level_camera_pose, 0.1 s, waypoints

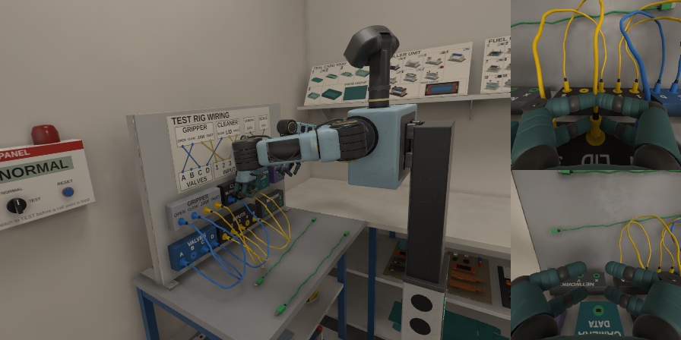R 127 327 1201, 0 100 0, -60 0 -80, 21, tips 19 -18 110, 19 19 109, -19 18 109, -19 -18 109. L -62 388 1112, 0 100 0, -60 0 -80, 0, tips 19 5 106, 19 -6 106, -19 -11 107, -19 11 107. Base. Camera 602, -2 23 97, 100 8 0
R532582550500600500440500420021t500500500i500500500m500500500r500500500 L484597528500600500440500420000t500500500i500500500m500500500r500500500 B500500500

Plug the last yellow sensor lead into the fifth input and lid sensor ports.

R531582551499600500440500420021i500500499r500499501 L482597530500600500440500420000t500490492i500515484m500519483r500481484
